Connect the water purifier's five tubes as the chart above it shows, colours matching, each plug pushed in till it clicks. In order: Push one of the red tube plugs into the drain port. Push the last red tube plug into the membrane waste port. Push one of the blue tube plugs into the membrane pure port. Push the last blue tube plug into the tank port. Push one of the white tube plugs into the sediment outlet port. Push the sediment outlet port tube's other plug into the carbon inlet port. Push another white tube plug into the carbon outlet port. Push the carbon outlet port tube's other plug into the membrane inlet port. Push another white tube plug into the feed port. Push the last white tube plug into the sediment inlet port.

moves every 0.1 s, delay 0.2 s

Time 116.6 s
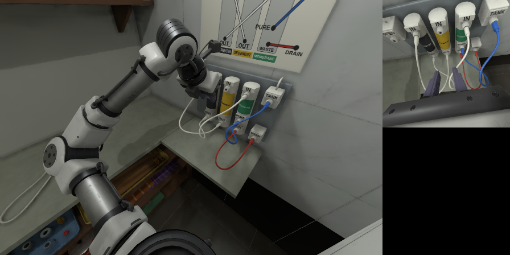C541 R509562356535579551582500443030e422575299 E481541

R444520494499494501500
R444520493499494501500
R444521493500494501500
R444520494500494501500e490527463
R444520494499494501500e490520459
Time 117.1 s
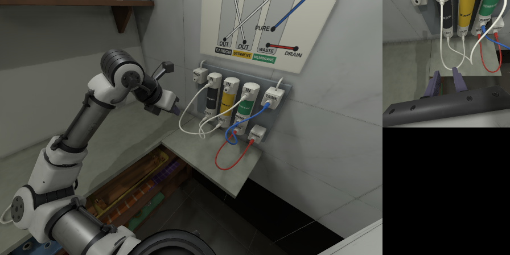C541 R478574352530579553587499451030e412593278 E481541

R444520494499494500500e490511453
R444519493500493500500e494512457
R444519493500493501500e499517467
R444520493499493501500e501518472
R444520493499493500500e502516473
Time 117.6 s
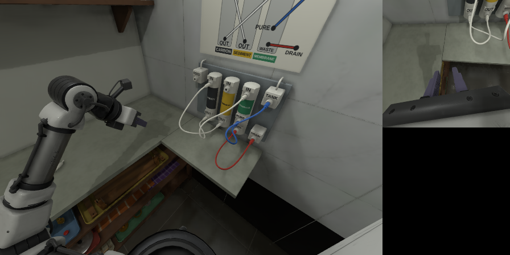C541 R447584349524579556592499462030e408602256 E481541

R444520493500493500500e504516477
R444521493500493501500e504513479
R445521492500493501500
R445521492500493501500
R445521492499493500500
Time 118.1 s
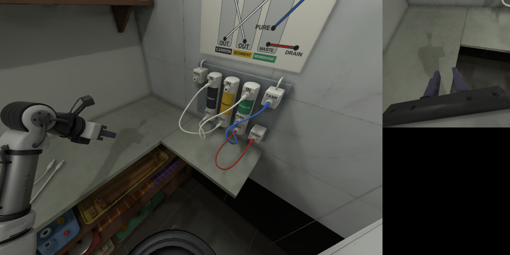C541 R416595344516580558596500474030e410610243 E481541

R445521491499493500500e502504489
R445521491500493501500e502503490
R445521491500494501500e501501493
R446523491500494500500e500499497
R446524492500494500500e500499500
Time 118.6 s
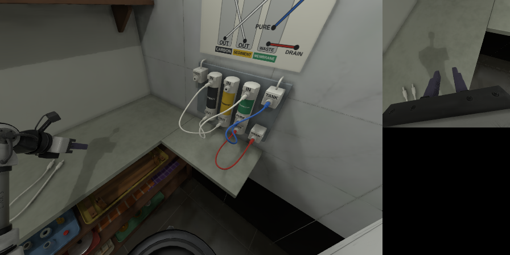C541 R386607339509580559599500486030e411613238 E481541

R447525494500494501500e499498503
R449527496500494501500e499500509
R457529498499494501500e500503513
R467529502500495501500e500503511
R478526505e501504509
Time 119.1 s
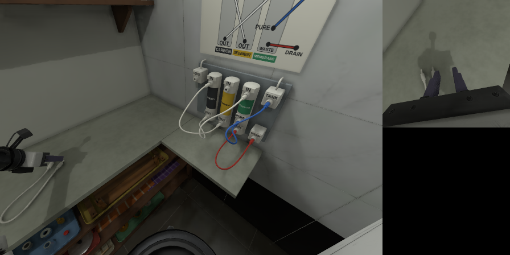C541 R358621335503580559600499496030e411613241 E481541

R488521506
R496513506500499500500
R499505503
hold
hold
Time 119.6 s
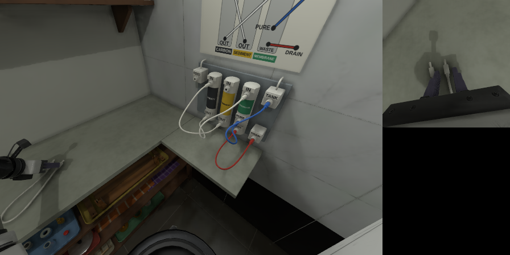C541 R349632337501580560600499500030e412615244 E481541

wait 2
R500502500
R500505499
R500506499
R501506499499500501500
R500506500
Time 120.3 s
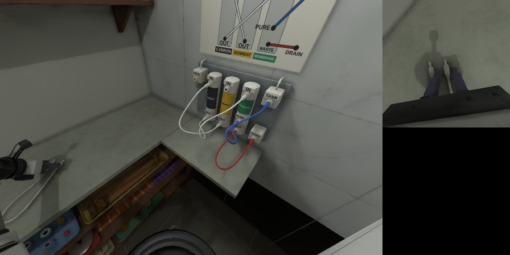C541 R349633337500580560600500500030e412616244 E481541

R500506501500500500500
R500505501
R500504502
R500503504
R500503505
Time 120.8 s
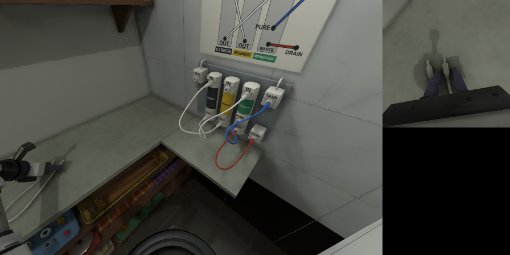C541 R349636337500581559600500500030e413617245 E481541

R500502505
R501502506
R501503506
R501504506
R500501500
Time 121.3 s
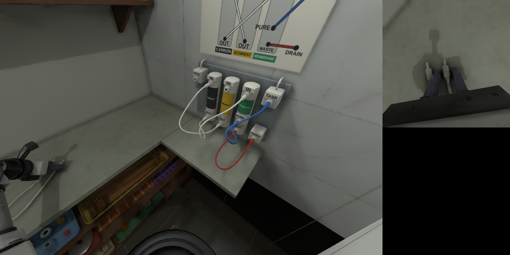C541 R349637340500581559600501500030e413617246 E481541

hold
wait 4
R499501499500500500471
hold
hold
hold
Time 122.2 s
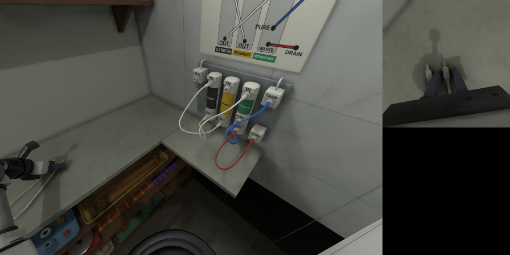C541 R349637340500580559600500500030e413617246 E481541

hold
hold
hold
hold
hold
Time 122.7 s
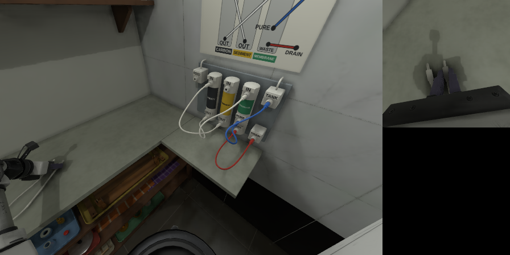C541 R349637340500580560600501500012e413617246 E481541

hold
R503492501
R506483503
R514474509500502500500
R523471516500503500500
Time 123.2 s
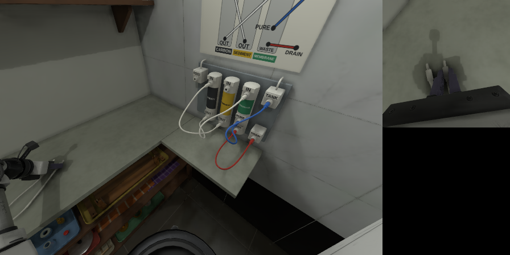C541 R350635340500581559600500500012e412616246 E481541

R531473521500503500500
R536477524500504499500e498494508
R539481526500505499500
R540483526500505500500
R541486526500504500500
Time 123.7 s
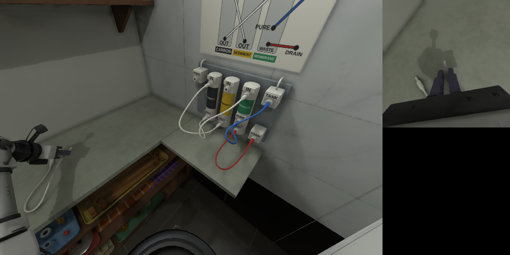C541 R365621350503581559600500494012e411613251 E481541

R541487526500504499500
R542486525501506499500e500496514
R542485523501506500500e499494513
R543484520500506500500
R544483519500507500500
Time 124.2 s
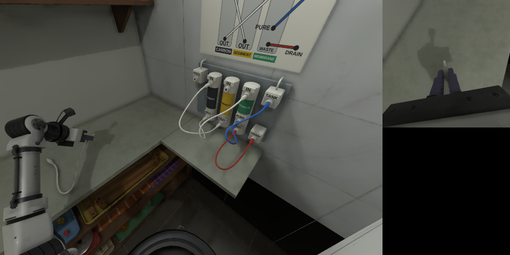C541 R388614364509580559599500485012e411612258 E481541

R545482517500507500500
R545482514500508499500e501492516
R545480510500509499500e500489514
R545479508500509500500
R546479507501509500500
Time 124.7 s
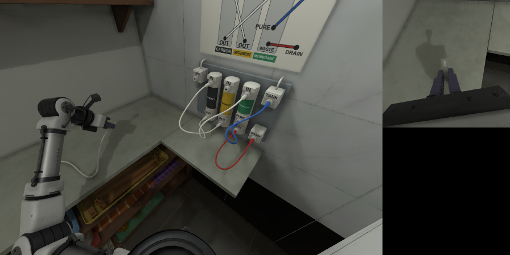C541 R412604374517581557596500472012e412607268 E481541

R546478507501509499500
R545478507500509499500
R545478509500509500500e504485522
R544478511500508500500e505483523
R544478512500507499500e507482525
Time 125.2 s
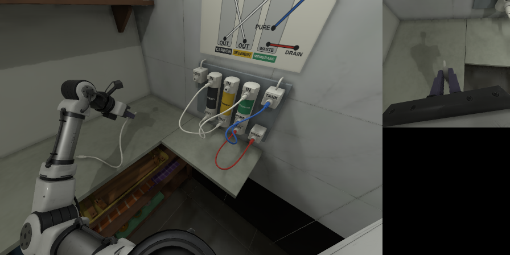C541 R437592378526580554590500456012e414601278 E481541

R544478513500507499500e509481527
R543478515500507500500e511480528
R542479517501506500500e513480528
R541479518501506500500
R542480519500506499500
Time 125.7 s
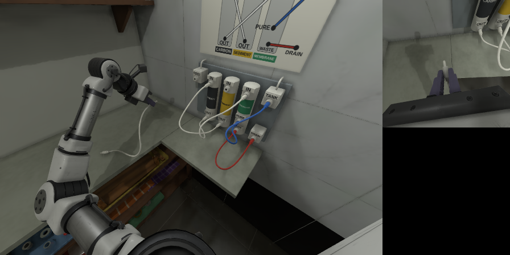C541 R461580385534580550583499445012e419590293 E481541

R542481521500505499500
R541483522501504500500
R538486523501504500500e522482525
R533490522501503500500e521483521
R527494520500502500500
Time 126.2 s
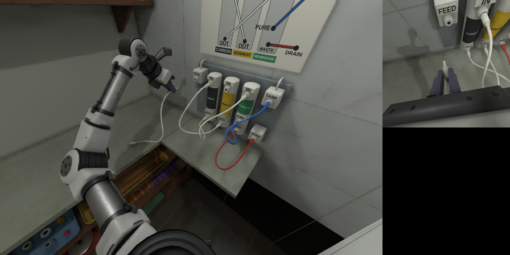C541 R484570397539580547577499437012e431580309 E481541

R519498516
R513500512
R506500506
R501500502
hold
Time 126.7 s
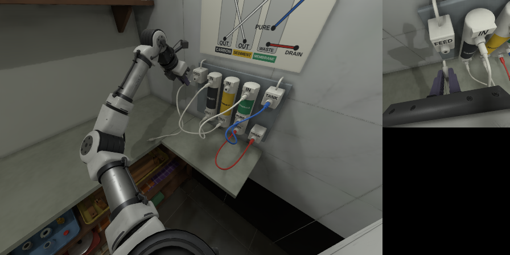C541 R495568406540580545576499435012e439576316 E481541

hold
hold
hold
hold
hold
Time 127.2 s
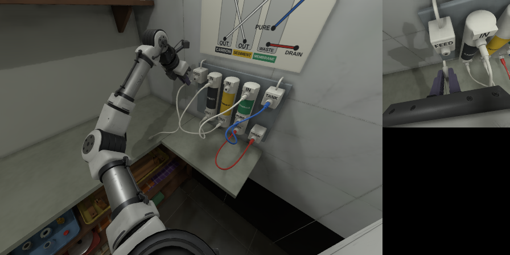C541 R495568406540580546576499435012e438576316 E481541

hold
hold
hold
hold
hold
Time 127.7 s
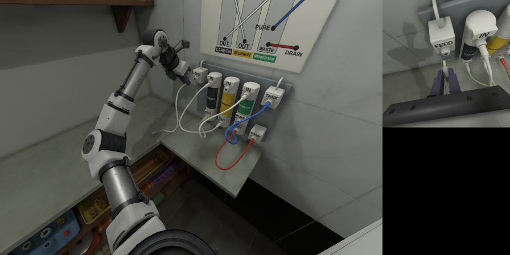C541 R495568406540580546576499435012e438576316 E481541

hold
hold
hold
hold
R502499500501500500500
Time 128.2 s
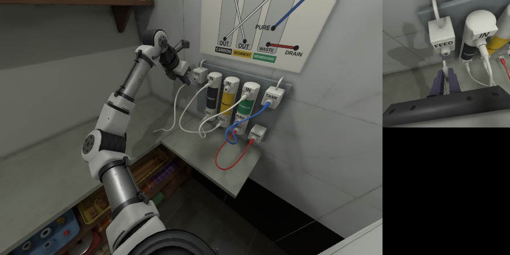C541 R495568406540580546576499435012e438576316 E481541

R504498499501500499500
R505498499501501499500
R505497499502501499500
R505497500
R505499502
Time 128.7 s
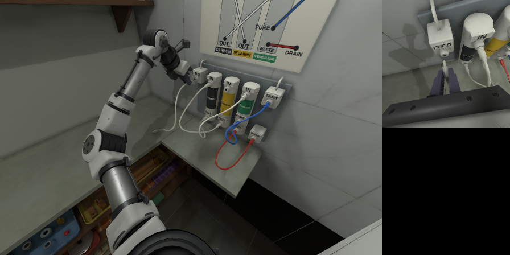C541 R497567406541578547575500434012e439577316 E481541

R505500504
R504500504
R503500504
R503500504
R504500504
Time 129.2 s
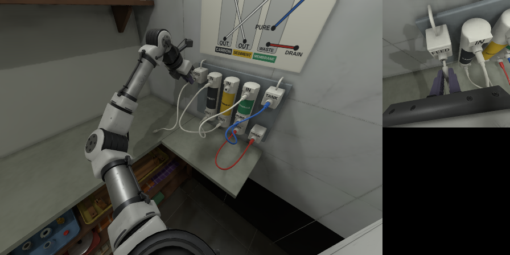C541 R499566407541578547575500434012e440576318 E481541

R505501505
R505501505
R506501506
R506501506
R507501507
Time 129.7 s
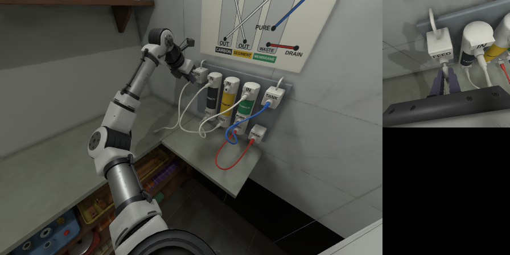C541 R500566409541578547575500434012e442575319 E481541

R508501508
R509502509
R509502509501500499500
R509502509
R511502511501500499500
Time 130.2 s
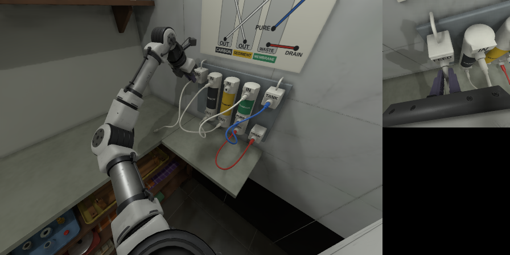C541 R502566411540579546575500434012e445574321 E481541

R501502502500500500500
hold
hold
R502502501
hold
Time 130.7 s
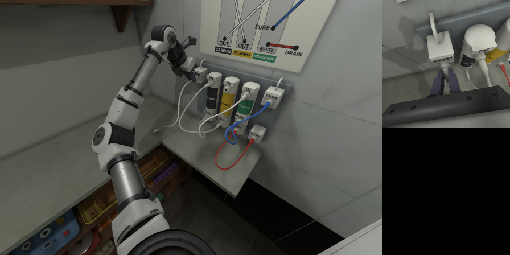C541 R501566411540580546575500434012e444574320 E481541

hold
R500502499
hold
hold
hold
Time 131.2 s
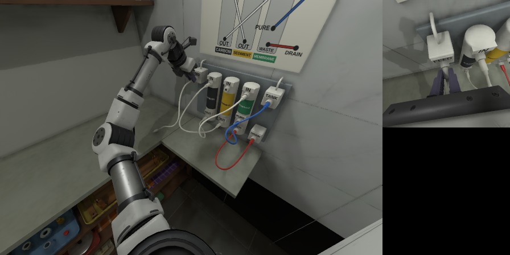C541 R501566410540579546575500434012e444574320 E481541

R500500500500500500500
hold
hold
hold
R499500500500500500534
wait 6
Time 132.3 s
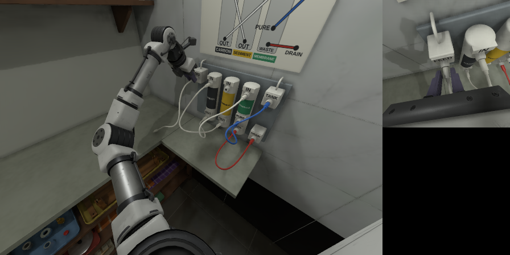C541 R501566411540579546575500434035e444574320 E481541

hold
hold
R496494495499499500500
R489486490498496501500
R482483487497490502500
R479485486496484503500
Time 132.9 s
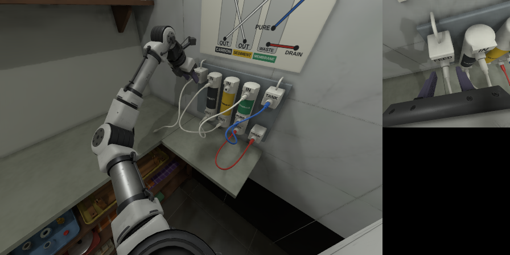C541 R500564409540580546576499436046e443572319 E481541

R476492487494479504500
R476498488492476504500
R474505492491473503500e494485491
R473512495492473502500e495488494
R471519498492473501500e492488490
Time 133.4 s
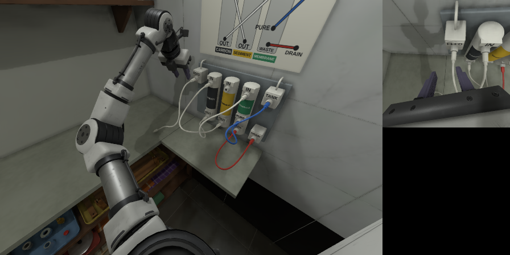C541 R486560402514587547596499473046e439564315 E481541

R469526501492473500500e493491492
R466533505492473500500e495501495
R465539508493473499500
R463544509494472498500
R464546510494472498500
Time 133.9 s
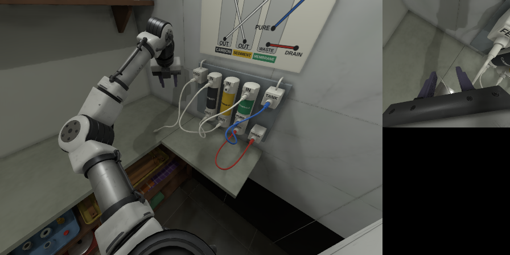C541 R470573403494593537598499519046e436563312 E481541

R467546508494473498500e501515504
R472544505495473497500
R478541500496472496500
R486539495496472496500
R495535489496473496500e498514499
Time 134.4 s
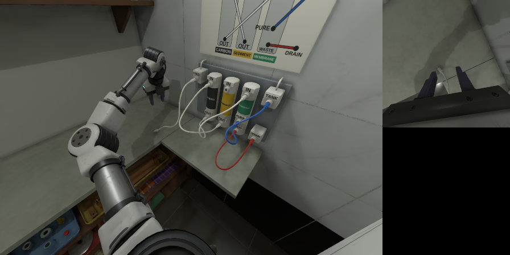C541 R452598406483596520575499567046e436573314 E481541

R502532484497473496500e494506496
R504531483498476496500e492511494
R504532485498481496500e493516494
R502529491499487498500e496518496
R501521496499494499500e499513499
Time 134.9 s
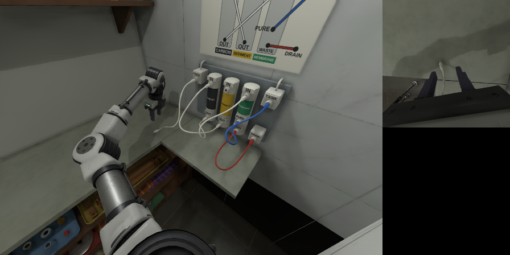C541 R451617399484598507534499594046e433581312 E481541

R500512498500498499500
hold
R500500501500500500500
hold
R500500500
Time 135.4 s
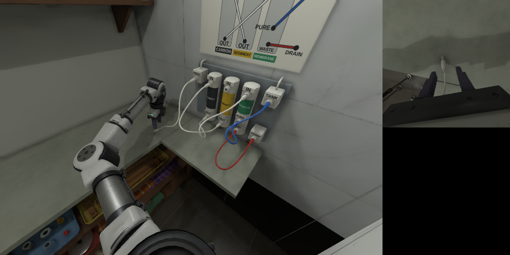C541 R451624397485599505526499597046e433585311 E481541

R498501499500501499500
R497502498499501497500
R497503497499501497500
R497503497499501497500
R498504498499501497500
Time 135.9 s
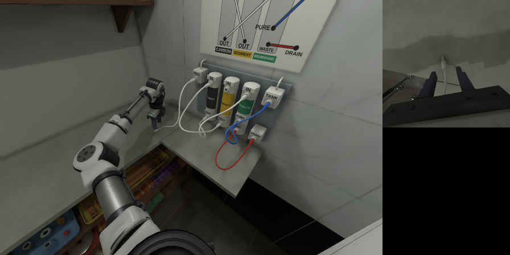C541 R451625397487599504527500596046e432585310 E481541

R499505499
R499506500
R499506500
R499506500
R500505500
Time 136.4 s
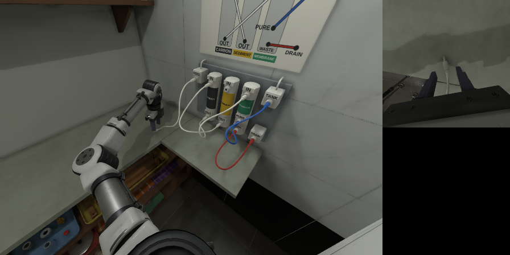C541 R450628396490599503528500596046e431587309 E481541

R500505500
R499506500
R499506500
R499506500
R500506500
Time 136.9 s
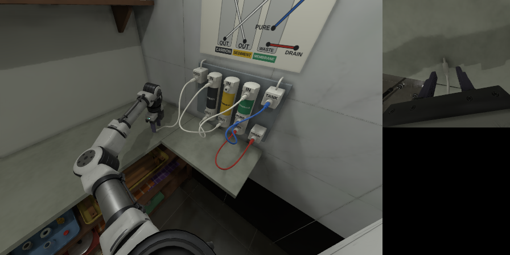C541 R450631396490599503528500596046e431589309 E481541

R500505501
R499505501
R499506500
R500506500
R500503500
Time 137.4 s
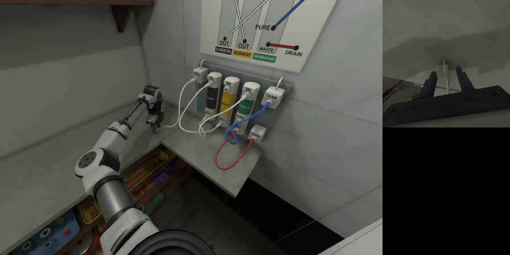C541 R449634396490599503528500596046e431591309 E481541

hold
R500500500500500500460
R500500500500500500460
R500500500500500500460
R500500500500500500464
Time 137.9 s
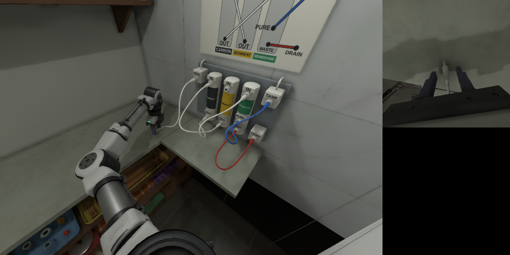C541 R449635396490599503528500596044e431591309 E481541

hold
hold
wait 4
R501500501
hold
hold
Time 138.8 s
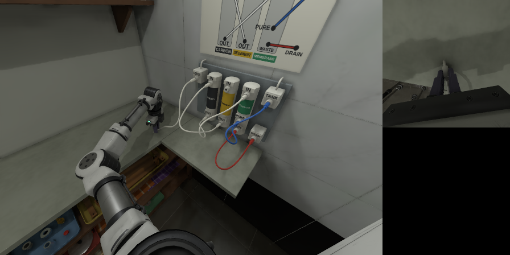C541 R449635396490599503528500596012e432591309 E481541

hold
R501488499500501500500e499490501
R502475498500503501500
R504460496501508502500e497476500
R507451494501512504500
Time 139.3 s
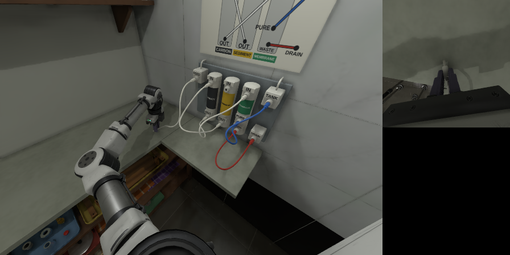C541 R450628396489599504531500595012e431588309 E481541

R511444491502517505500
R514443490503521506500e494445489
R516443488504523507500e493442484
R517442486505525507500e495450481
R518445485506526506500e495460480
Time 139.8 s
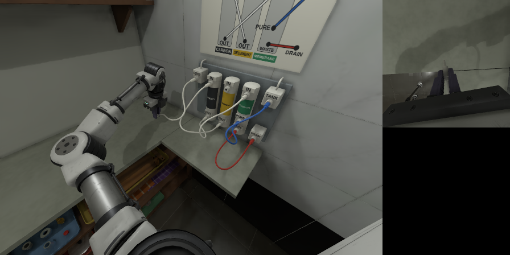C541 R457597391482597515564500577012e429565305 E481541

R518446483507526506500e494469479
R519447480508527505500e492478479
R520448477509527505500e491484479
R521452475510526504500e490489479
R523456475510526503500e490494480
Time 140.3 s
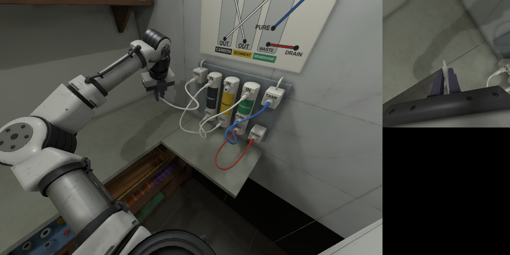C541 R467570381484592536591500541012e425549294 E481541

R527465477510526502500e491501486
R532476481510526501500e493508493
R539488487509527500500e495514501
R546498493509527498500e498519509
R552510499508527497500e502531521
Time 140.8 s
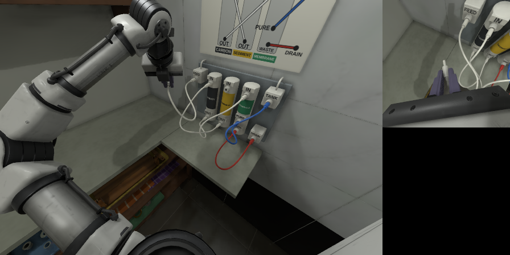C541 R484554370505583556600501491012e421551288 E481541

R556519502507526497500e507538529
R557524506507524497500e511535529
R555524509506522497500e512531526
R548520510505519497500e515524524
R540516512503514497500e516516521
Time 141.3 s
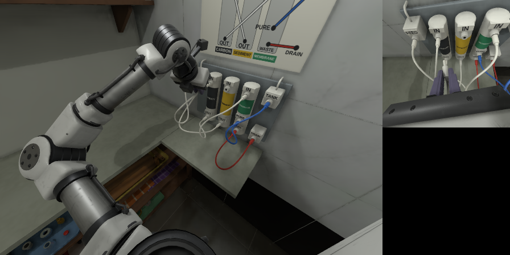C541 R513564372536574557584500446012e425568302 E481541

R528511512502508498500
R518506511501504499500
R508502506
R502501502
hold
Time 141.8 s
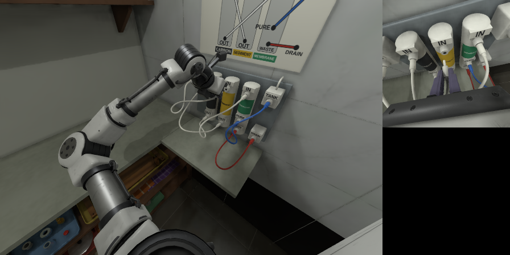C541 R527569378547571553575500434012e431572309 E481541

hold
hold
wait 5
R500499500
R501498500
R503498500
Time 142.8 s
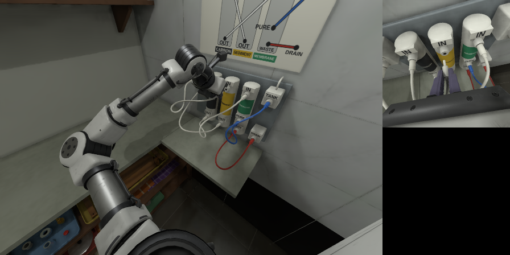C541 R527569378547571553575500434012e431572309 E481541

R505497500
R505497501500499501500
R504497501
R504498502
R504499504
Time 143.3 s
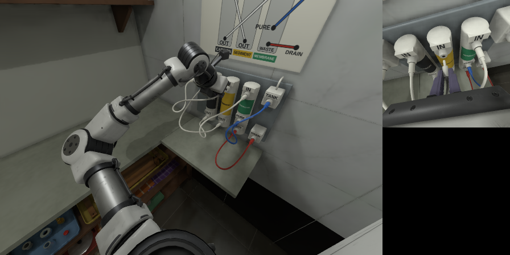C541 R529567378546571554576500435012e433570311 E481541

R504500505
R504500504
R504500504
R503500504
R504500504
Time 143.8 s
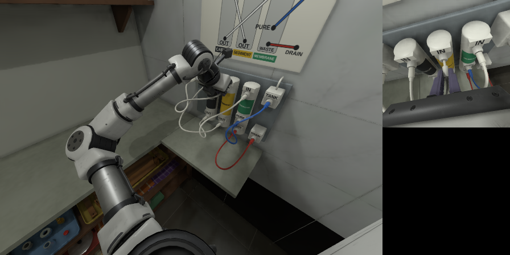C541 R531567380545571554576501435012e435570313 E481541

R505500505
R506500506500500499500
R505500506
R506501507
R507501508
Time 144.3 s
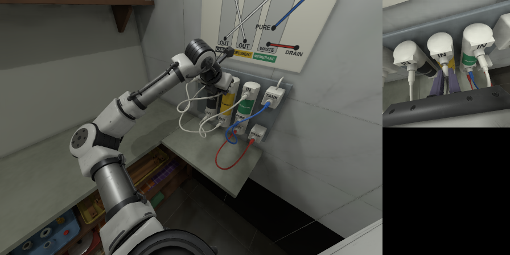C541 R533567382545572553576500435012e437569315 E481541

R508501508
R508501508500500500500
R509501510
R501502501500500500500
R501502501
